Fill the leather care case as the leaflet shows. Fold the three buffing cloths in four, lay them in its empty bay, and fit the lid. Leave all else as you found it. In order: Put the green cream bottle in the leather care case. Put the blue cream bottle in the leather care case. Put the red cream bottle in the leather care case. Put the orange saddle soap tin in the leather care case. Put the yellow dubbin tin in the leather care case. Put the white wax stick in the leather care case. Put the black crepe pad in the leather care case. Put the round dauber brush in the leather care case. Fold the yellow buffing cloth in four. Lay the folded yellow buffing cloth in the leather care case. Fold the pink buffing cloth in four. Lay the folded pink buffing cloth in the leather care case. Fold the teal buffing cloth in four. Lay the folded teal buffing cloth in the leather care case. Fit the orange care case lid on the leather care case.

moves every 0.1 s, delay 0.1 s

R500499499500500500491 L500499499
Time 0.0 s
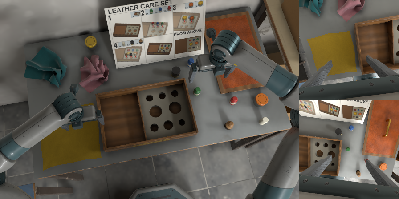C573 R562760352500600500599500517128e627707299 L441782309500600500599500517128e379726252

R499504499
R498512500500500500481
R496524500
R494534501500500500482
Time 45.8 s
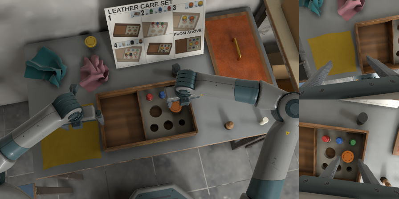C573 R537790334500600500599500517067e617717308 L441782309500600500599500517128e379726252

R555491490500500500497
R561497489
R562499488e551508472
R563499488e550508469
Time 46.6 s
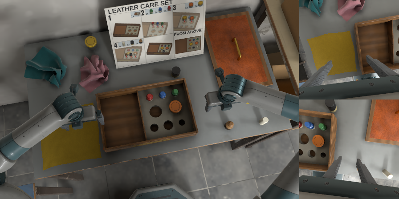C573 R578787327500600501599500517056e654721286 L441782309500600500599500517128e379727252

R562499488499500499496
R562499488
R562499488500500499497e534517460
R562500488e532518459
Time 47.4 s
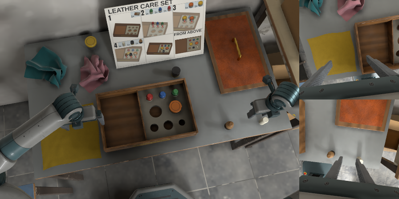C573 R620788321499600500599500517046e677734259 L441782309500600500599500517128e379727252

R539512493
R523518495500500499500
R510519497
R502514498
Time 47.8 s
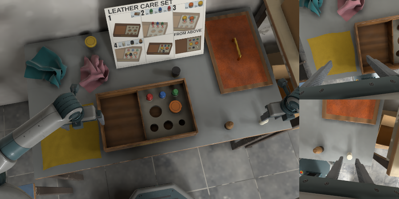C573 R630792319500600500599500517046e681739253 L441782309500600500599500517128e379727252

R500508499
hold
hold
R499499499
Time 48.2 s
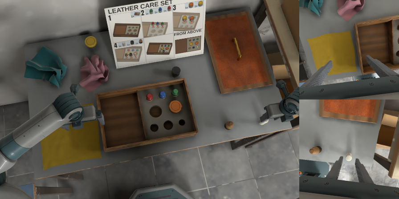C573 R631795319500600500599500517046e681740252 L441782309500600500599500517128e379727252

hold
hold
hold
R498498499
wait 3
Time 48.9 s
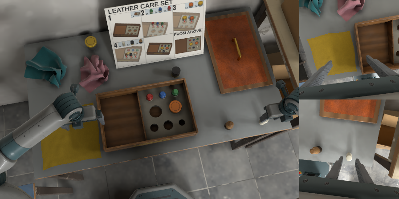C573 R630795319500600500599500517046e681740252 L441782309500600500599500517128e379727252

hold
L499499511503500500497
L499499524506500501491
L499499543511500502500
L499500557514500502493
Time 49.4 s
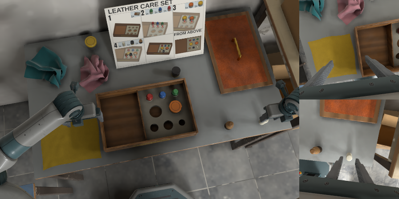C573 R630795319500600500599500517046e681740252 L441782316499600505599500517119e380727255

L499499566516500502500e516500519
L499499569517500503494
L498498570518500503500
L499497571519500503493
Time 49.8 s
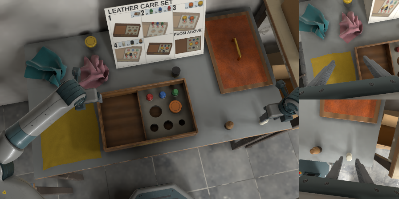C573 R630795319500600500599500517046e681740252 L441782336496598520599500517106e384727259

L498497571519500503500
L499497571519500503494e519508521
L498497571519500503500e520508521
L498497570519500503494e520509520
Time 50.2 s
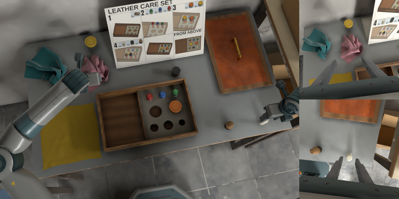C573 R630795319500600500599500517046e681740252 L440781360493592539599500517093e390729266

L498498570519500503500e522511521
L498500569518500502496e522514520
L497508565514500502500e527517524
L497516560510500501500e530520525
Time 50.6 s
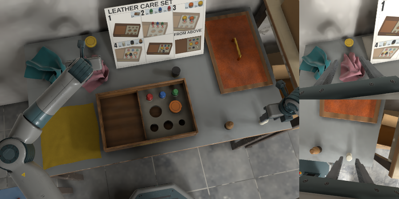C573 R630795319500600500599500517046e681740252 L439782386490581558598500517083e399733275

L497524552507500501500e530521523
L496528544504500501497
L496525534
L497520525
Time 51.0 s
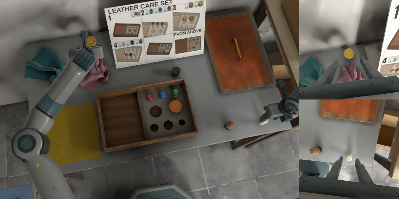C573 R630795319500600500599500517046e681740252 L438791402489578561599500517080e409740283

L498512514
hold
hold
hold
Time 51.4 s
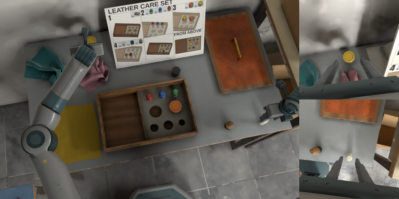C573 R630795319500600500599500517046e681740252 L437794406489578562599500517080e412742285

hold
hold
hold
L498498498
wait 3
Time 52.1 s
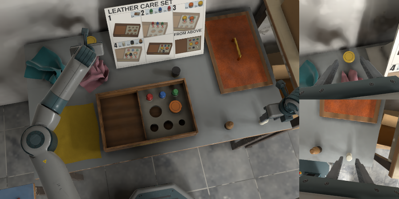C573 R630795319500600500599500517046e681740252 L437794406489578562599500517080e412742285

L500499499
hold
L500500499
L499504502
L498508506500500500497
L497515512
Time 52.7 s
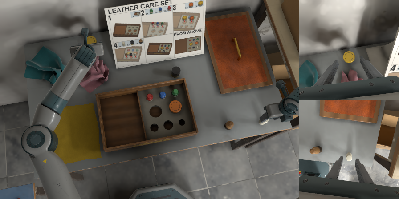C573 R630795319500600500599500517046e681740252 L437795407489578562599500517077e413743285

L496520516
L496523517
L497521516501500500497
L497517512
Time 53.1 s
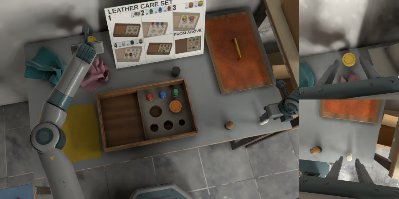C573 R630795319500600500599500517046e681740252 L436802412489578561599500517074e419748289

L498512509
hold
L499503502
hold
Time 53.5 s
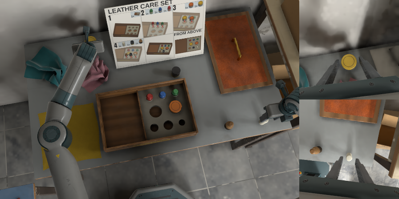C573 R630795319500600500599500517046e681740252 L436806415489578562599500517074e422750290

hold
hold
L499499498500500500493
hold
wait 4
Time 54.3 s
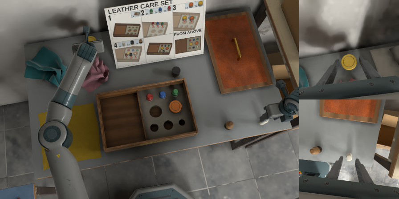C573 R630795319500600500599500517046e681740252 L435806415489578562599500517070e423751290

L499498499500500500493
hold
L500498498500500499493
L500499498
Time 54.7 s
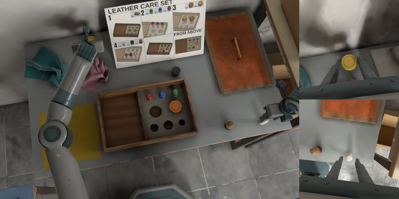C573 R630795319500600500599500517046e681740252 L435806415489578562599501517054e423750290

L500499498501500500493
hold
hold
hold
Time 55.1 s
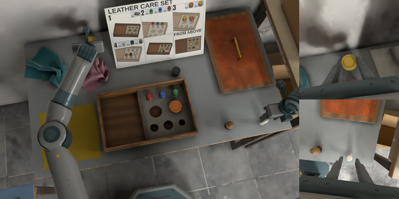C573 R630795319500600500599500517046e681740252 L435806415489577562599500517054e422751290

L500489496
L500477493
L501461488e490476495
L503451481
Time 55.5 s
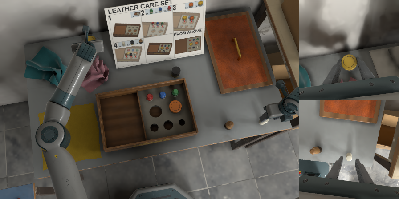C573 R630795319500600500599500517046e681740252 L436800414489577563599500517054e420747289

L506450471
L510455462
L514463455
L519470450499501499500
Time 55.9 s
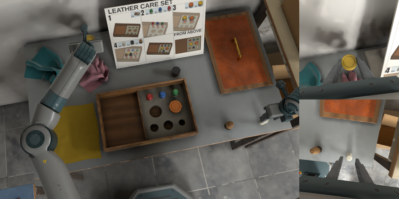C573 R630795319500600500599500517046e681740252 L439785403489577563599501517054e410737283

L526478449499503499500e476483483
L533486450499506499500
L540493452499509500500
L545499454499510500500
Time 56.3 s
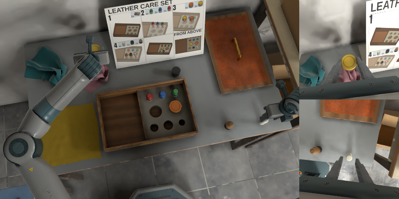C573 R630795319500600500599500517046e681740252 L448779389491577563599500513054e403733278

L547500455499511500500
L549501455499511499500e496498497
L549501454499511499500e498496498
L549501454499511500500e502496501
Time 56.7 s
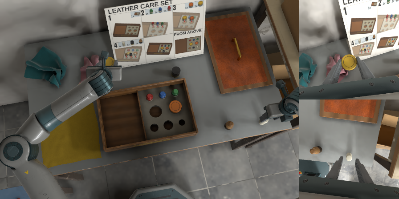C573 R630795319500600500599500517046e681740252 L466779372500577563600500500054e400731275

L549502454499511500500e505497503
L549502455500511500500e506498504
L549502455500511500500e509498506
L549501454500511500500e513497508
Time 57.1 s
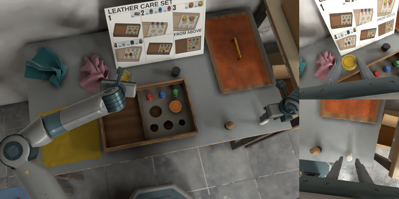C573 R630795319500600500599500517046e681740252 L482780358508577563599501487054e402730276

L548501454499511499500e515496509
L548501454499511499500
L548501454499511499500
L547502455500511500500
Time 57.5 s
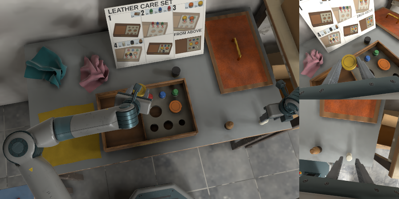C573 R630795319500600500599500517046e681740252 L499781343516578561597500475054e407728279

L541510461500509500500
L533519468500508500500
L521530479e512517510
L511537488e508523508
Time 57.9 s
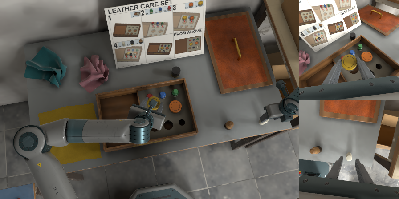C573 R630795319500600500599500517046e681740252 L512787332521578559594500466054e413731284

L504536495e504524506
L501530497
L499518499
hold
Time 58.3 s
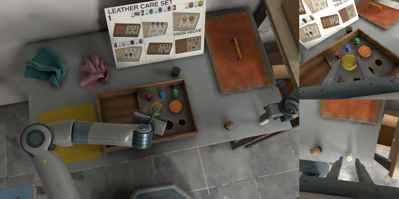C573 R630795319500600500599500517046e681740252 L513797331522578559594500465054e414738285

L499501499
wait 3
L499500500
L498502501
L498503501
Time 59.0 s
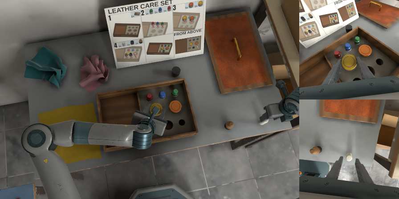C573 R630795319500600500599500517046e681740252 L513798331522578559594500465054e414739285

L499504500
L499504499
L500505499
L499506499
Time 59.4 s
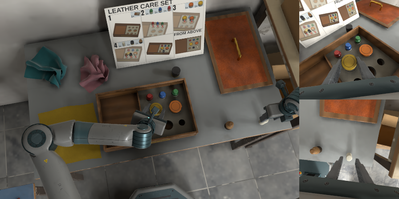C573 R630795319500600500599500517046e681740252 L513800332522578559594500465054e414740286

L499507499
L499508499
L499508499
L500507499
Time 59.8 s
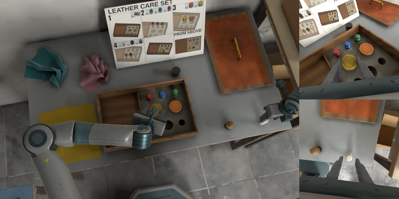C573 R630795319500600500599500517046e681740252 L513803332522578559594500465054e414742286

L500506499
hold
hold
hold
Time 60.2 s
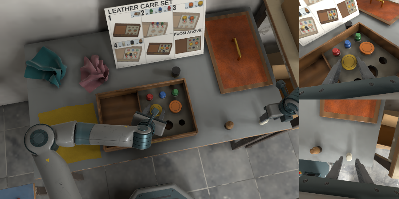C573 R630795319500600500599500517046e681740252 L513804332522578559594500465054e414744286

L499500499500500500514
hold
hold
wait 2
L498488497
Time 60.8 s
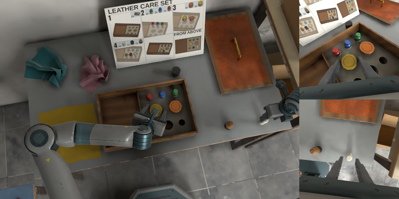C573 R630795319500600500599500517046e681740252 L513805332522578559594500465068e414744286

L498476494e499482498
L496460491e496470495
L492451488e492464491
L483452487498503501500
